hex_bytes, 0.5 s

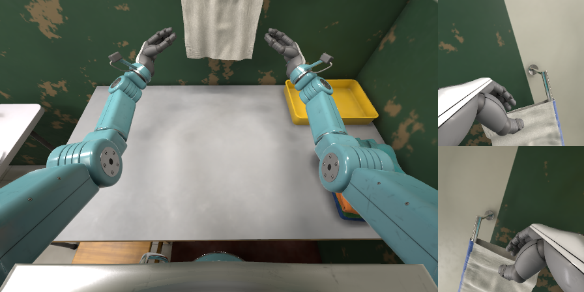R 157 302 607, -85 -40 35, 32 15 94, 31, tips 15 24 124, 21 70 125, 4 70 125. L -148 301 612, 84 -40 35, 32 -15 -94, 31, tips 15 -24 125, 21 -70 125, 4 -70 125. Base. Head 0 56. Camera 593, 0 83 56, 100 0 0

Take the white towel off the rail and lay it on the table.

5A58776FB7FA80A811AC98008008008008008008008008005AF78B6FA8067FC7F4AEA800800800800800800800800800800800800800800
